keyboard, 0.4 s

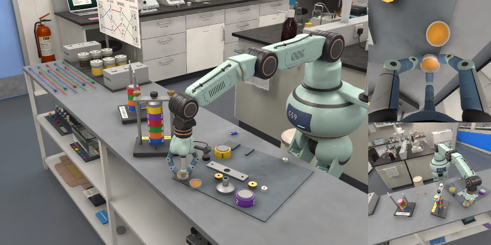R -17 752 1143, -2 100 -1, -85 -3 -52, 35, tips 0 -24 146, 22 13 147, -23 13 146. Base. Camera 783, -1 44 90, 100 2 0

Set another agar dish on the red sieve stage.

> a15 r65 w30 q5 x15
